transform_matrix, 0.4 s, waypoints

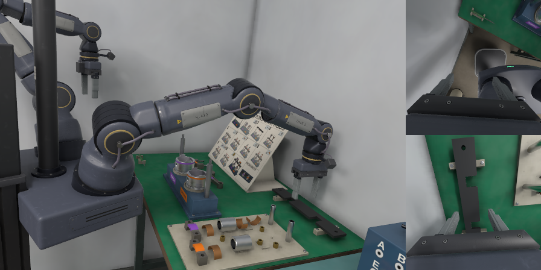R 623 -465 67, -1 0 -100, -91 42 1, 68. L 214 263 305, 0 -1 -100, -9 -100 0, 91. Base. Camera -308 -835 484, 71 66 -25, 70 -71 10
right matrix: -0.420 -0.907 -0.008 0.623 -0.908 0.420 0.002 -0.465 0.001 0.009 -1.000 0.067; gripper: 0.068
left matrix: 0.996 -0.087 0.001 0.214 -0.087 -0.996 -0.005 0.263 0.002 0.005 -1.000 0.305; gripper: 0.091
base: 0.000 0.000 0.000

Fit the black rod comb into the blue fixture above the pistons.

right matrix: -0.420 -0.908 -0.003 0.626 -0.908 0.420 0.004 -0.475 -0.002 0.004 -1.000 0.051
left matrix: 0.996 -0.087 0.002 0.214 -0.087 -0.996 -0.005 0.263 0.002 0.004 -1.000 0.305
